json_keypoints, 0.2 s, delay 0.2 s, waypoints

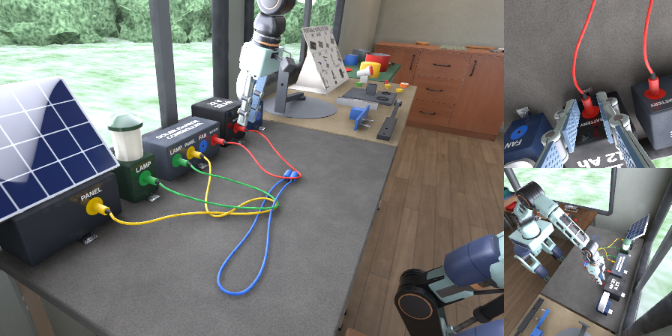R 648 -85 84, 23 -1 -97, 4 100 -1, 28. Base. Camera 261 608 338, 42 -79 -46, -87 -48 3
{"arm": {"points": [620.3, -83.3, 200.7, 647.0, -109.2, 84.1, 648.8, -60.8, 83.8]}, "base": [0.0, 0.0, 0.000]}

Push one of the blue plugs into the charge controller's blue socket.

{"arm": {"points": [550.5, -18.3, 212.1, 560.6, -54.8, 95.8, 586.6, -13.9, 95.3]}, "base": [0.0, -0.1, 0.000]}
